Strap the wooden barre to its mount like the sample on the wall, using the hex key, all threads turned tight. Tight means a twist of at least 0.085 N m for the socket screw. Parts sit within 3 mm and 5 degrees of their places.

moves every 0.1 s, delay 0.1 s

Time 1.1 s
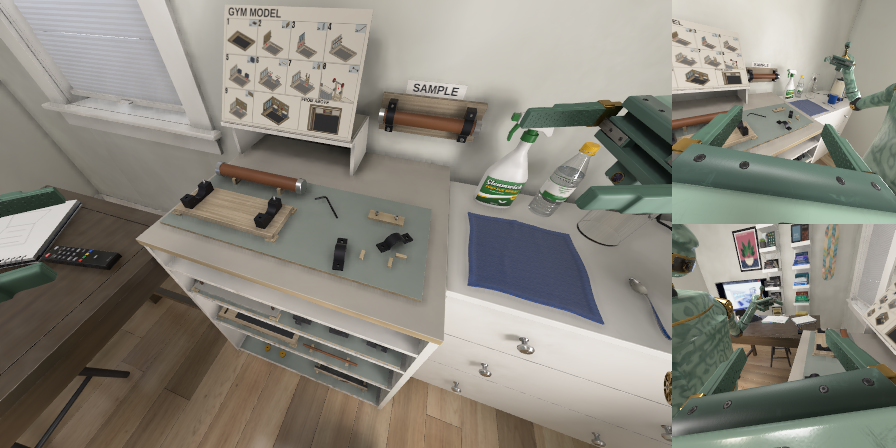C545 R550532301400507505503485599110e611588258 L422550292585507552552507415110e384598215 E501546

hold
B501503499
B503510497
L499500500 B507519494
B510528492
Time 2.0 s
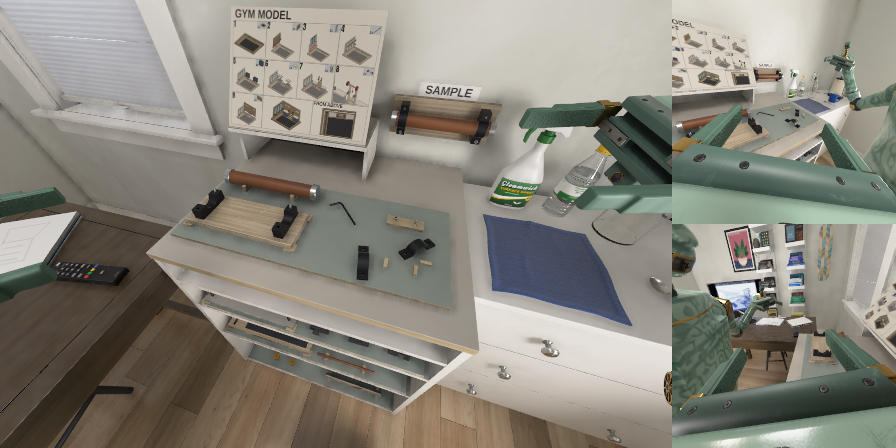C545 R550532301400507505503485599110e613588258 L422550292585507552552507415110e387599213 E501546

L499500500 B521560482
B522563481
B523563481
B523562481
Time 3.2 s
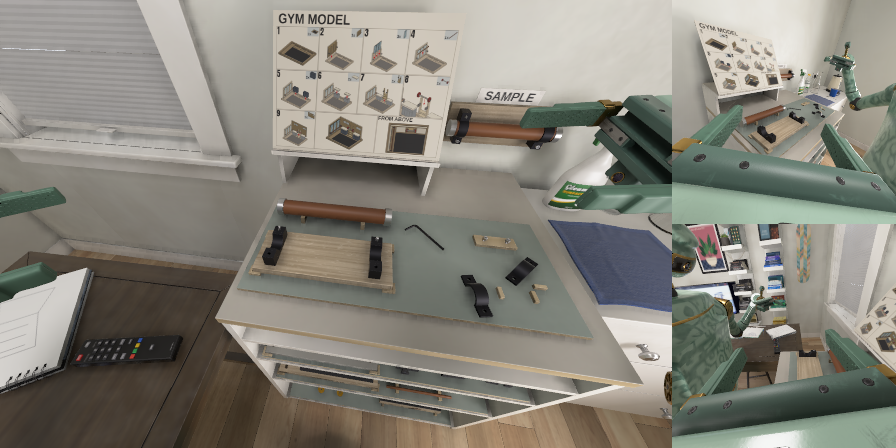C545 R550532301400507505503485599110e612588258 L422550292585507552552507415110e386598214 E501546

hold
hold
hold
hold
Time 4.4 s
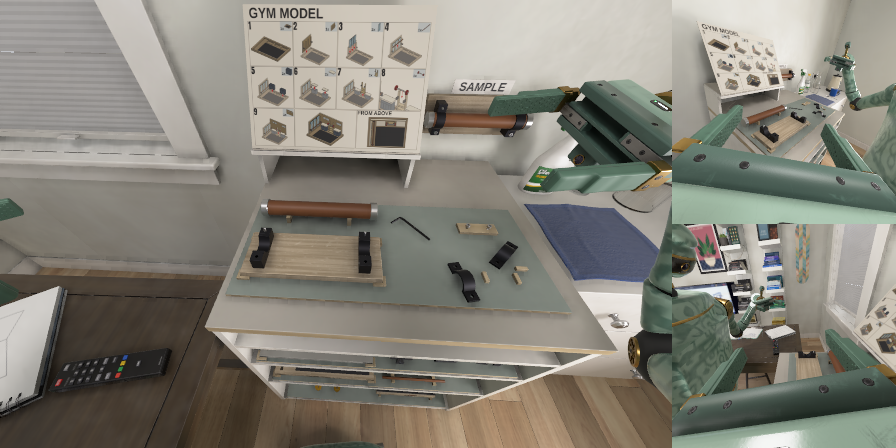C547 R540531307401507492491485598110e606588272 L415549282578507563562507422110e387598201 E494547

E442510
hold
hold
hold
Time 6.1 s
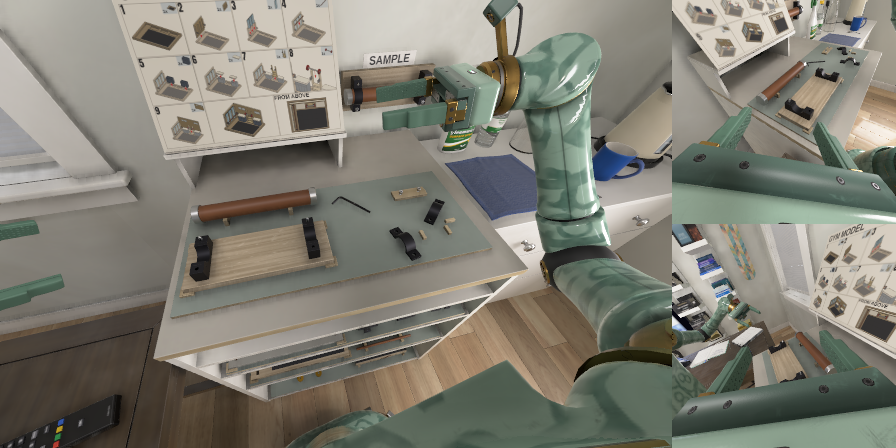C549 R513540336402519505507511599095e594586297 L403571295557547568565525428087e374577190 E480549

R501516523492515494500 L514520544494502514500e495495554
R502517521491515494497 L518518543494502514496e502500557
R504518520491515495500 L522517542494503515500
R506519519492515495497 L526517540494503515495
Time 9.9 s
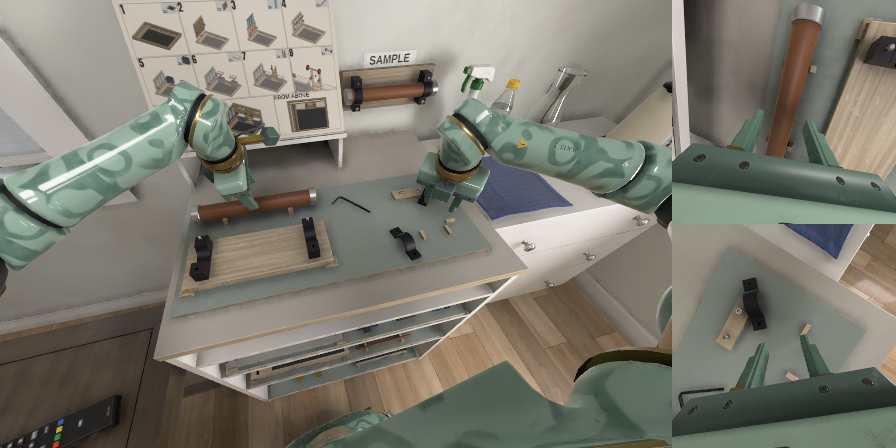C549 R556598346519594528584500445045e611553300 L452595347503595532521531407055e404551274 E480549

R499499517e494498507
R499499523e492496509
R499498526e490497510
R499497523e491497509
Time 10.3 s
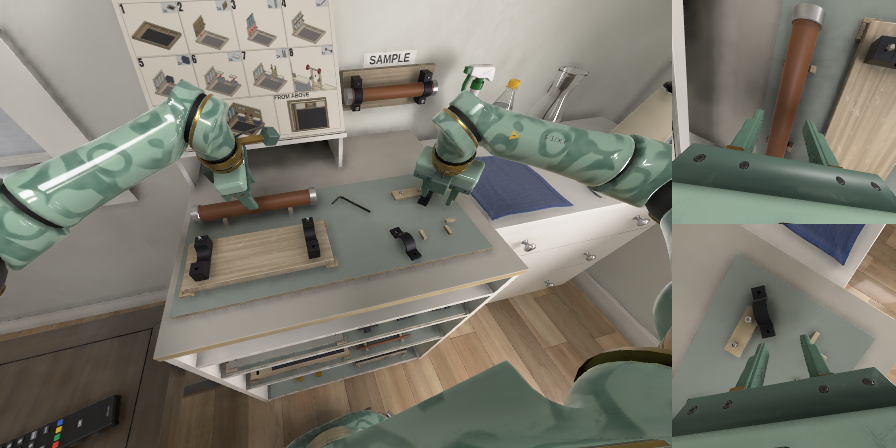C549 R555597352519594528584500445045e609552302 L452595347503595532521531407055e404551273 E480549

R499497519e493496507
R500498514e495496505
R500499510
hold
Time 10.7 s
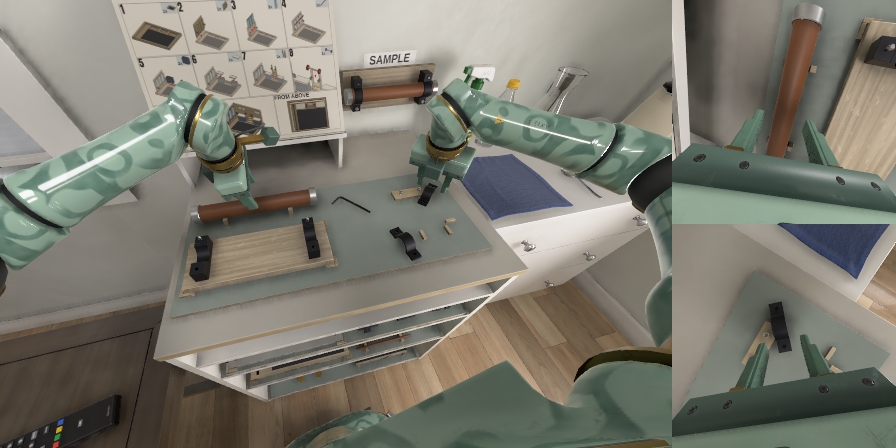C549 R555597361519594528584500445045e605550306 L452595347503595532521531407055e404551273 E480549

hold
hold
R500499500500501500500
hold
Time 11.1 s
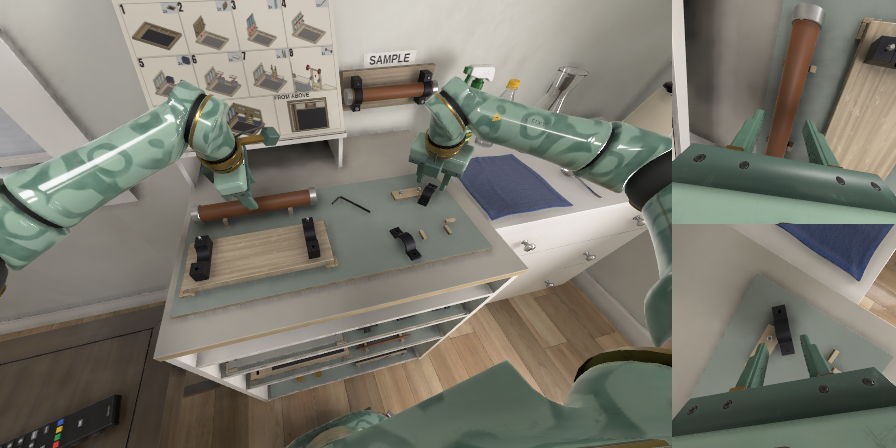C549 R555597362519594528584500445045e605550306 L452595347503595532521531407055e404551274 E480549

R501503500500500500496 L500505501
R502510502 L499515503e502502501
R503514504 L499522504e503503502
R503514504500500500497 L500523506500500500500e505508501
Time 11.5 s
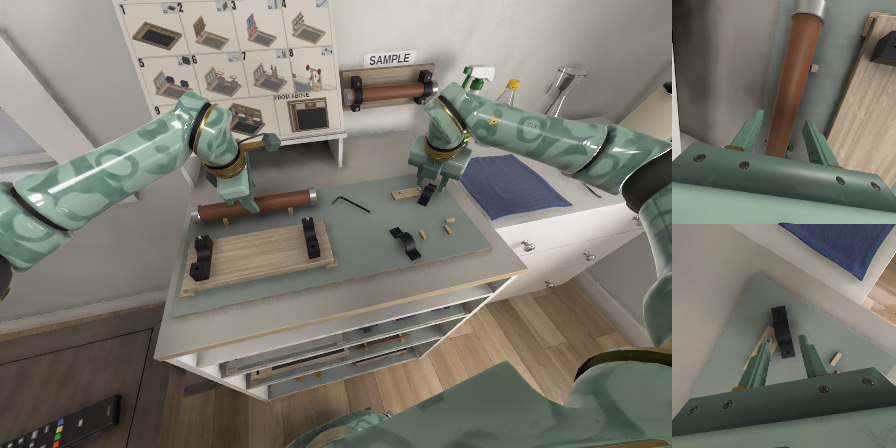C549 R555600363519594528583500445041e605551306 L451600348503595532521531407055e405552274 E480549

R502512503 L500520506e507511502
R502509502 L501515504
R501506501 L500508502
L500503500
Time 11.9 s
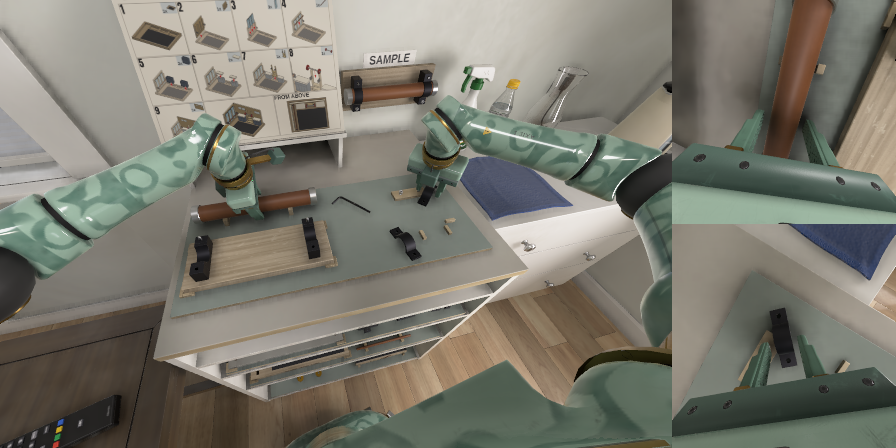C549 R556605365519594528583500445038e604554306 L452608350503595532521530407055e407556274 E480549

hold
hold
R501501500500501500462 L500499500500500500460
L500499500500500500460
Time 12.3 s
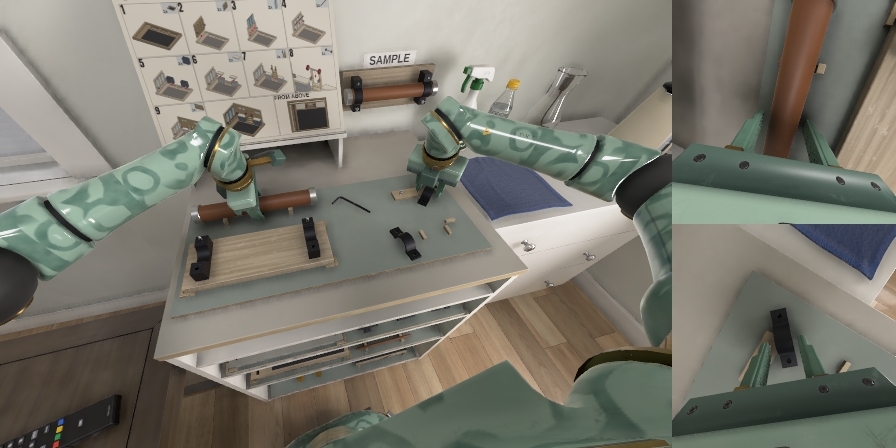C549 R556605365518594528583500445038e604554306 L452608350503595532521531407054e407556274 E480549

L500499500500500500460
R501501499
hold
hold
hold
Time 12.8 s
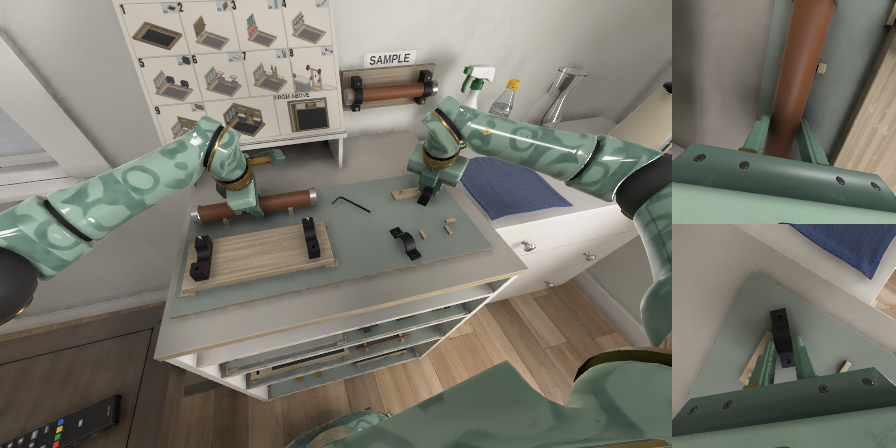C549 R556605365518594528583501444024e604554306 L452608350503595532521530407037e407556274 E480549

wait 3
R500489498500499499500 L501487500
R497477496500497499500 L501475498
R487472488500492500500 L502465488500500500500
R478475478500486501500 L505463475499500500500
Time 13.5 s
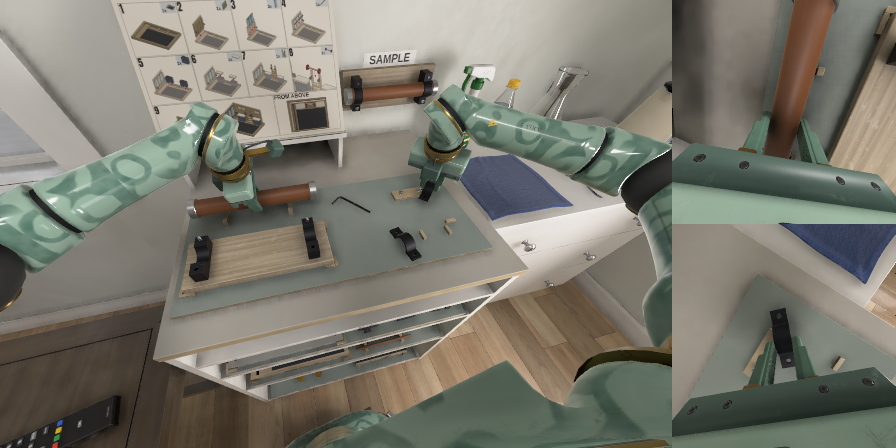C549 R555599364518594529585500447024e605552306 L452602349503595532521530407037e407553274 E480549

R472478473500483501500 L508475462498500499500
R471481472499482500500 L511490454498500499500
R470483472499481500500 L511498452498500499500e483503489
R470483472499481501500 L510499456497500499500e487504491
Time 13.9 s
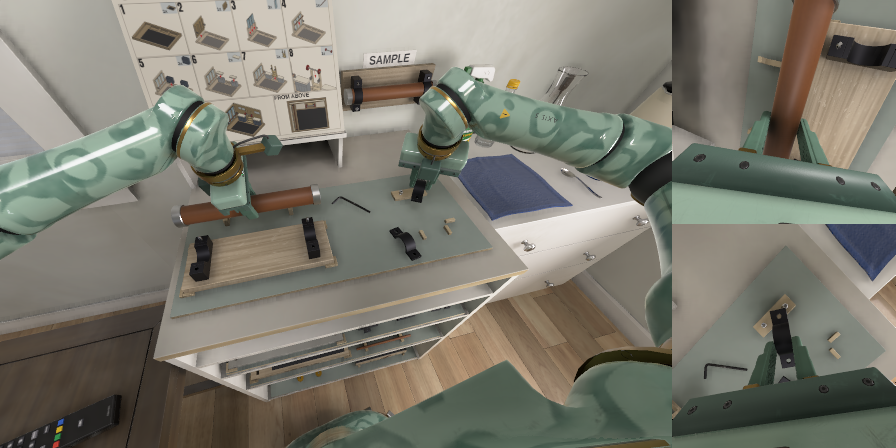C549 R543590352510594533596500471024e605548307 L455593333504595530521529407037e399547271 E480549

R471482471499481501500 L509502463
R471482471499482501500 L507505472498500500500
R472484473499483501500 L504508484
R475487476500484500500 L501509494
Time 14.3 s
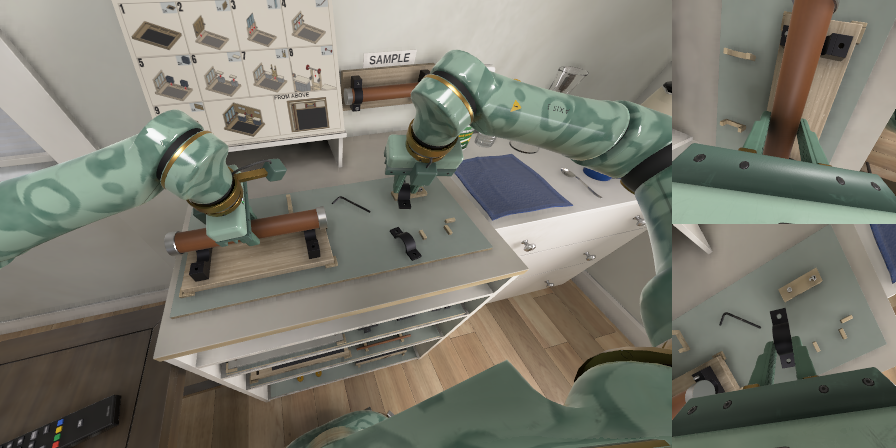C549 R530582340500594533600501499024e601546310 L459594319504596527521526406037e395549268 E480549

R482495482500486500500 L500506498
R489503489500489501500
R495508494500492501500
R498509498500495500500 L501498500
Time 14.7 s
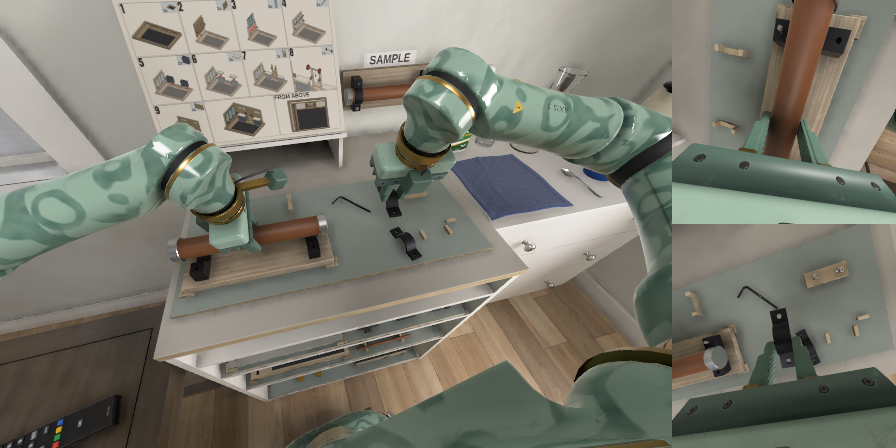C549 R524581333493594533598501518024e598545312 L459597318504596527522525406037e394550267 E480549

hold
R500501499500499500500
hold
hold
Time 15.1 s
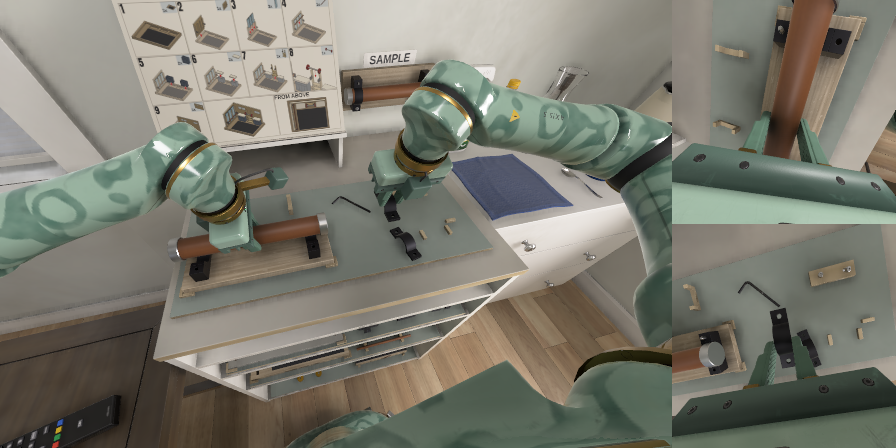C549 R523583333492594533598501522024e598547311 L459597318504596527522525406037e394550267 E480549

hold
hold
L501506499
L501512499
L501512499
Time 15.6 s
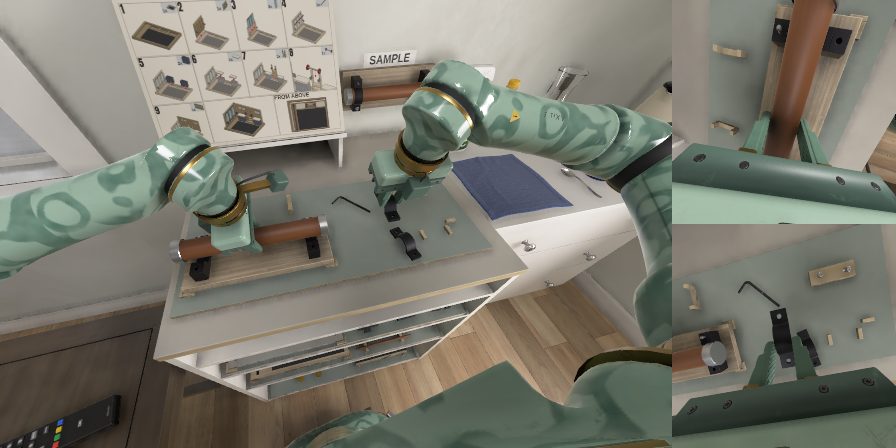C549 R523583333492594533598501522024e599547311 L459599318504596527522525406037e394551267 E480549

L500509499500499501517
L500505499
hold
hold
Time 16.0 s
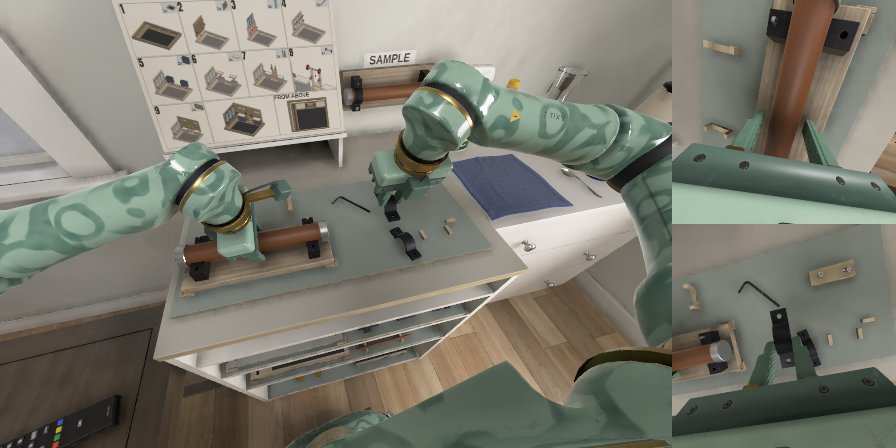C549 R523583333492594533598501522024e598547312 L459602318503596527522526406054e395553267 E480549

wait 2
L500488496
R500498500 L499475492
R497491499 L496463487499498499500
R490485497 L492459483498495497497
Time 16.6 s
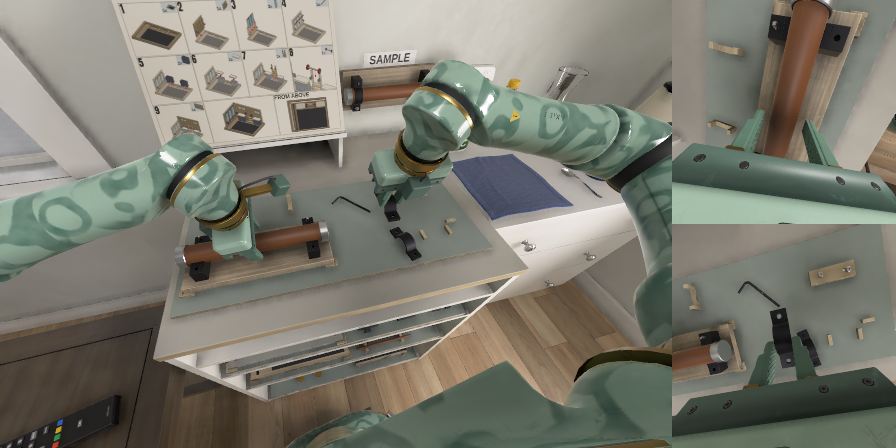C549 R523583333492594533598501522024e599547311 L459599317503596527522526406054e394550267 E480549

R476489494 L485470483496490494500
R462498491 L480485484494486492500e481503483
R455504490e456496520 L477493485494485491500e482509481
R454505489e455493517 L477495485494485491497e482509480
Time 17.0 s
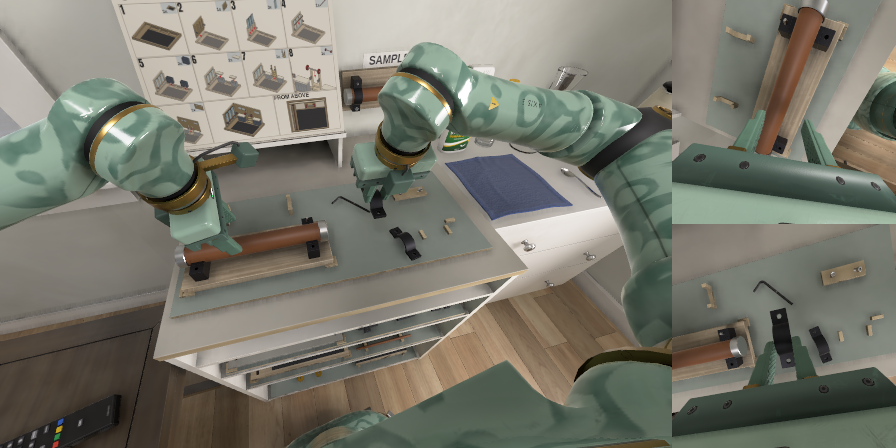C549 R513579331492594533598501522024e588545318 L453585310507597523537519409051e387545262 E480549

R458504489e458490513 L478494485494485491500
R464504491e464492509 L479495485494485492500
R473507494e474495505 L479495485494485492500
R482511495e483498503 L479495486494485491496
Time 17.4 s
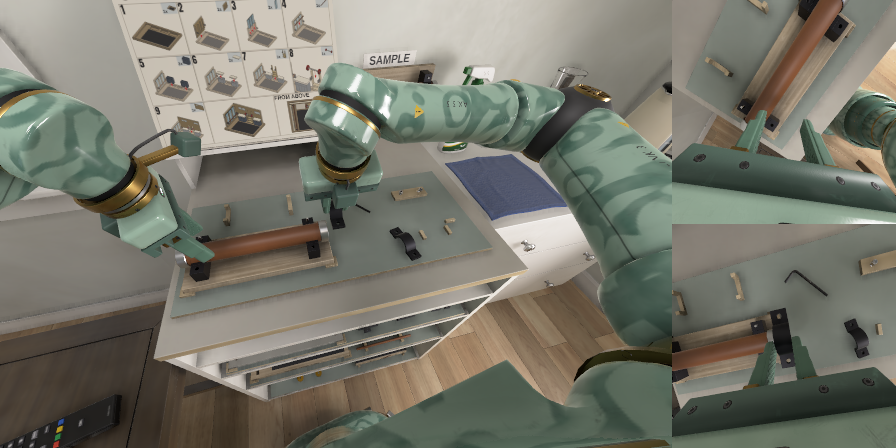C549 R495582327493594533598500522024e569541324 L443582303516597516558504419048e380549253 E480549

R492511497e492502501 L479495486494485491500
R498510499e499505500 L478495486493485491500
L479494486494485492500
R501502499 L479494486494484492496
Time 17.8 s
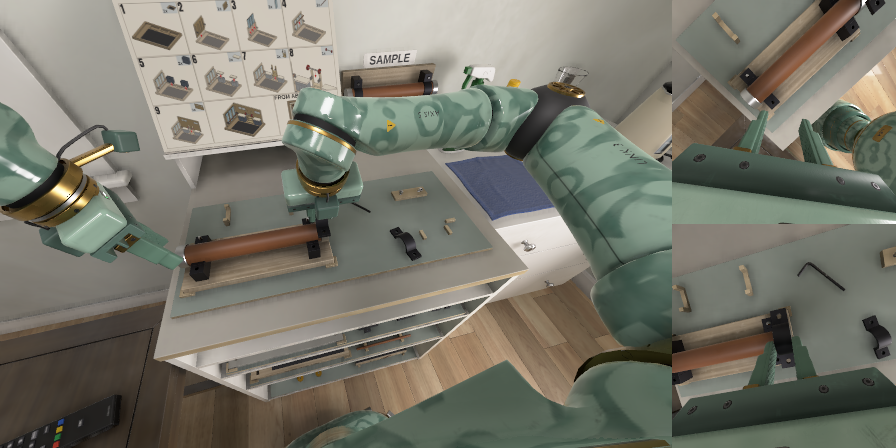C549 R490587326492594533598501522024e565542324 L433580297526596512575488435044e373552242 E480549

L479495486494485491500
L478495486494485491500
L478494487494485491500
L479494487494485491497
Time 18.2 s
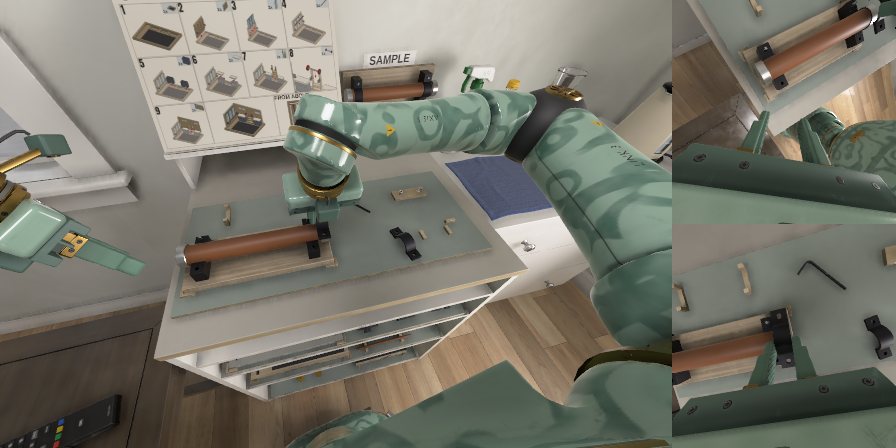C549 R490588326492594533598501522024e565542324 L424578292535593511586473456040e368554230 E480549

L479494487494485492500
L479494487494485492500
L478494486494485491500
L478494487494485491496
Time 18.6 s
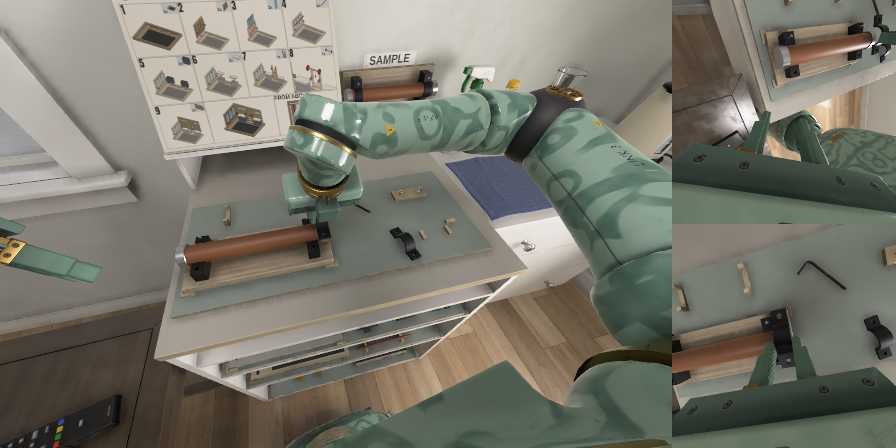C549 R490587326492594533598501522024e565542324 L414575286545589512589458480037e365554218 E480549

L479494487494485492500
L479494487494485492500
L480494488494486492500
L481495489495487492497
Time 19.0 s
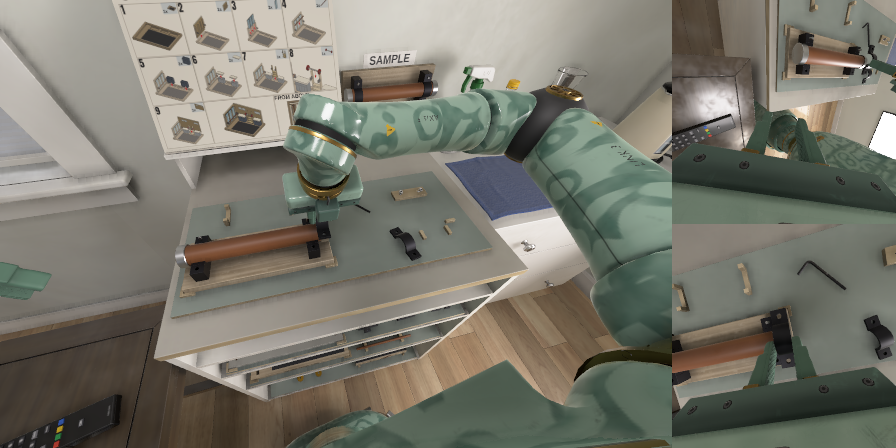C549 R490587326492594533598501522024e565542324 L405573281553584515584446505033e364551206 E480549

L484496491496489494500
L487496492496491495500
L491497494497494496500
L494498496498496498500
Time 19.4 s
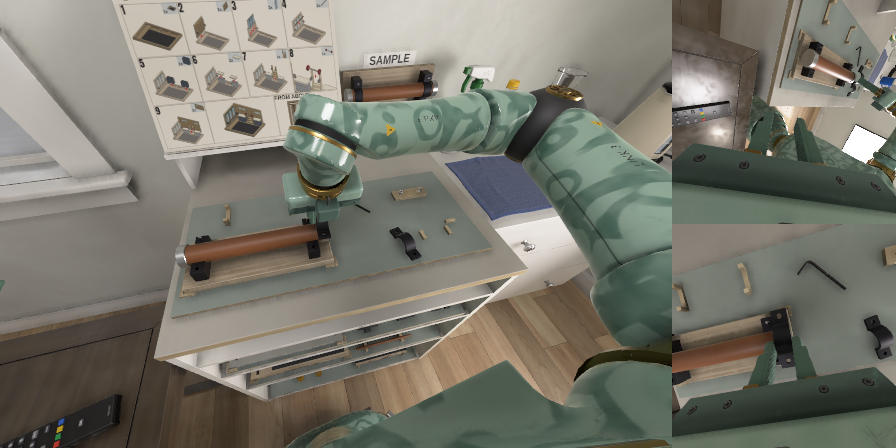C549 R490587326492594533598501522024e565542325 L398571277558580519577439521030e364548197 E480549

L498499498499498499500
hold
hold
R493502496501500500500 L500500500
